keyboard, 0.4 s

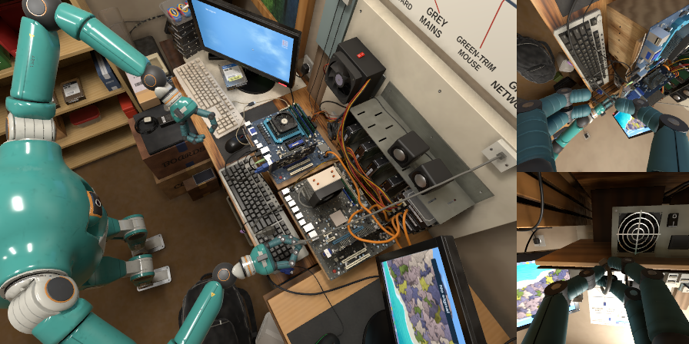R 134 857 144, 93 0 37, -37 4 93, 0, tips 0 -6 141, 12 15 147, -12 -9 141. L -151 774 480, 63 63 -45, 77 -59 24, 30, tips 0 24 130, 12 -23 131, -12 -23 131. Base. Camera 1776, 2 91 42, 100 -2 0

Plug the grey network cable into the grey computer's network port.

R> a23 s11 thumb 0 2 -2 index 0 2 2
